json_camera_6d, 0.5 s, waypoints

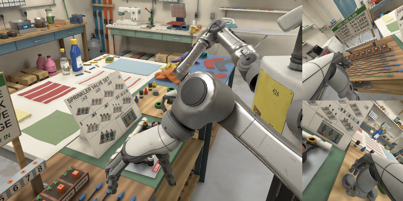R 105 60 1381, 0 89 46, -81 -27 52, 42, tips 14 22 134, 26 80 135, 7 80 135, -11 43 71. L -17 170 518, 0 89 46, 100 -1 3, 104, tips 9 10 133, 25 -112 135, 7 -113 135, -11 -113 131. Base. Camera 1567, 1 -89 -46
{"right": {"position": [0.105, 0.060, 1.381], "rotation": [-0.580, 0.375, -0.723, -0.815, -0.267, 0.515], "gripper": 0.042, "thumb": [0.014, 0.022, 0.134], "index": [0.026, 0.080, 0.135], "middle": [0.007, 0.080, 0.135], "ring": [-0.011, 0.043, 0.071]}, "left": {"position": [-0.017, 0.170, 0.518], "rotation": [-0.037, -0.456, 0.889, 0.999, -0.013, 0.035], "gripper": 0.104, "thumb": [0.009, 0.010, 0.133], "index": [0.025, -0.112, 0.135], "middle": [0.007, -0.113, 0.135], "ring": [-0.011, -0.113, 0.131]}, "base": [0.000, 0.000, 0.000]}

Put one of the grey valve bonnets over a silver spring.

{"right": {"position": [0.106, 0.066, 1.383], "rotation": [-0.580, 0.375, -0.723, -0.814, -0.269, 0.514], "gripper": 0.039, "thumb": [0.014, 0.024, 0.134], "index": [0.026, 0.077, 0.135], "middle": [0.007, 0.077, 0.135], "ring": [-0.011, 0.043, 0.072]}, "left": {"position": [-0.016, 0.170, 0.518], "rotation": [-0.037, -0.456, 0.889, 0.999, -0.012, 0.035], "gripper": 0.104, "thumb": [0.009, 0.010, 0.133], "index": [0.025, -0.112, 0.135], "middle": [0.007, -0.113, 0.135], "ring": [-0.011, -0.113, 0.131]}, "base": [0.000, 0.000, 0.000]}
